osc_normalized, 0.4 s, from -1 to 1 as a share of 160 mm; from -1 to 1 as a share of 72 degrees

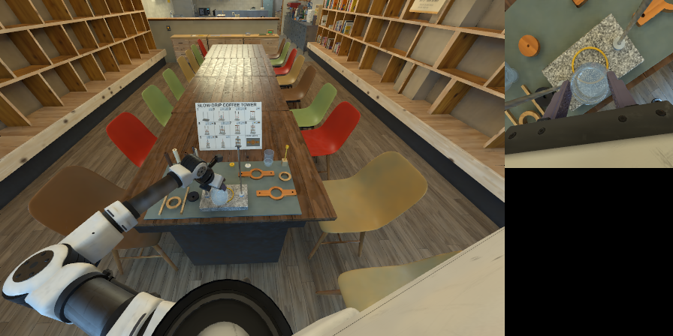R 760 -69 874, 30 -29 -91, -70 -72 0, 56. Base. Head -22 44. Camera 246 -30 1466, 66 -26 -70, -37 -93 0

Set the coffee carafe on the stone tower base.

[0.128, -0.115, -0.031, 0.000, 0.000, 0.000, 0.17, 0.000, 0.000, 0.000, 0.000, 0.000]
